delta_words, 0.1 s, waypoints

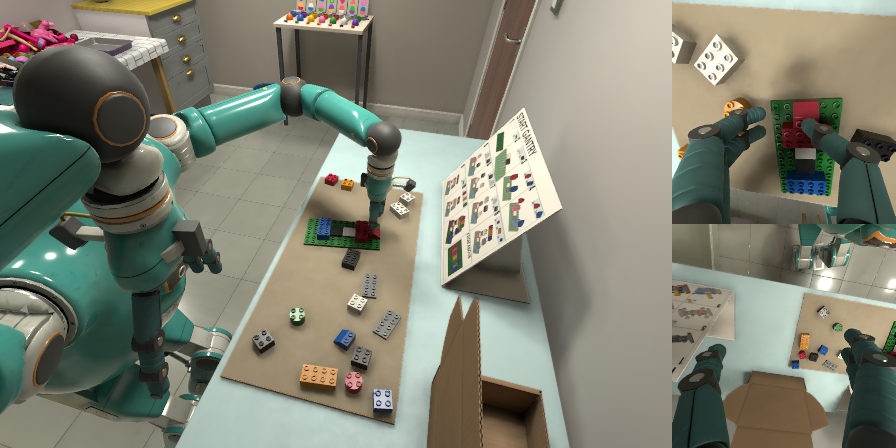R -158 336 223, 0 100 0, 3 0 100, 126, tips 0 -75 146, 12 74 147, -12 74 147. L 110 597 691, 2 99 11, -21 11 -97, 39, tips 0 28 145, 12 -28 146, -12 -28 147. Base. Camera 1454, 1 67 74, 100 -2 0

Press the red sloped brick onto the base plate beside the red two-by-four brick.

R near 1 L right 1 down 12 away 2 tipleft 1 close 1t500499499i500500500m500500500 B500500501
